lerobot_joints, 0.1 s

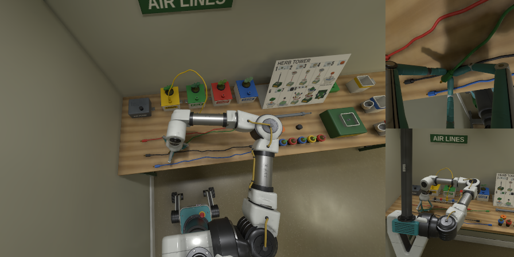R joints 118 22 -97 102 -76 75 40, 500 87 5, -6 18 -98, -79 -61 -7, 13, tips 0 -14 167, 10 8 165, -9 7 165. Torso joints 131. Base. Camera 315 -10 848, 35 -4 -93, -12 -99 0
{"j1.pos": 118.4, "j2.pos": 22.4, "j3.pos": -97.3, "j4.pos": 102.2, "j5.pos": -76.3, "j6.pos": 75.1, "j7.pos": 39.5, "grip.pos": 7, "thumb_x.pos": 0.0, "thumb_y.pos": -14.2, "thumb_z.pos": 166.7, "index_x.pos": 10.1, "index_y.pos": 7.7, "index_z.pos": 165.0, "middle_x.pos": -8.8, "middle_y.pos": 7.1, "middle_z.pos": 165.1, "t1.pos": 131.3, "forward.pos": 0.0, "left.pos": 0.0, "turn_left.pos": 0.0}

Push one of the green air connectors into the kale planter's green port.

{"j1.pos": 123.1, "j2.pos": 26.7, "j3.pos": -95.5, "j4.pos": 105.4, "j5.pos": -73.7, "j6.pos": 78.6, "j7.pos": 36.3, "grip.pos": 0, "thumb_x.pos": 0.0, "thumb_y.pos": -7.2, "thumb_z.pos": 163.3, "index_x.pos": 5.2, "index_y.pos": 3.3, "index_z.pos": 162.5, "middle_x.pos": -4.7, "middle_y.pos": 3.0, "middle_z.pos": 162.8, "t1.pos": 130.8, "forward.pos": 0.0, "left.pos": 0.2, "turn_left.pos": 0.0}
